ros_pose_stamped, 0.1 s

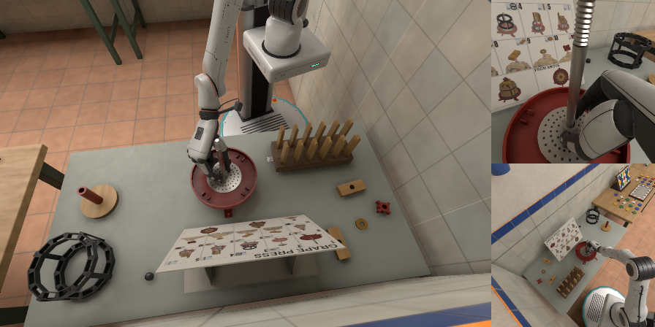R 492 -445 83, 42 22 -88, 47 -88 0, 9, tips 22 46 176, 22 88 177, 9 64 89, -14 61 80, -31 59 72. Base. Camera 853 -512 806, -44 19 -88, 40 92 0
pose: {position: {x: 0.4918, y: -0.4449, z: 0.0830}, orientation: {x: -0.939, y: -0.238, z: -0.240, w: 0.059}}
gripper: {position: 0.0091}
thumb: {thumb_x: 0.0219, thumb_y: 0.0458, thumb_z: 0.1760}
index: {index_x: 0.0218, index_y: 0.0882, index_z: 0.1774}
middle: {middle_x: 0.0092, middle_y: 0.0640, middle_z: 0.0886}
ring: {ring_x: -0.0141, ring_y: 0.0608, ring_z: 0.0795}
little: {little_x: -0.0312, little_y: 0.0594, little_z: 0.0718}
base: {forward: 0.0000, left: 0.0000, turn_left: 0.000}

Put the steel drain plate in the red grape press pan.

pose: {position: {x: 0.4924, y: -0.4444, z: 0.0826}, orientation: {x: -0.939, y: -0.238, z: -0.240, w: 0.059}}
gripper: {position: 0.0000}
thumb: {thumb_x: 0.0229, thumb_y: 0.0598, thumb_z: 0.1720}
index: {index_x: 0.0238, index_y: 0.0742, index_z: 0.1734}
middle: {middle_x: 0.0092, middle_y: 0.0642, middle_z: 0.0887}
ring: {ring_x: -0.0147, ring_y: 0.0605, ring_z: 0.0792}
little: {little_x: -0.0306, little_y: 0.0593, little_z: 0.0717}
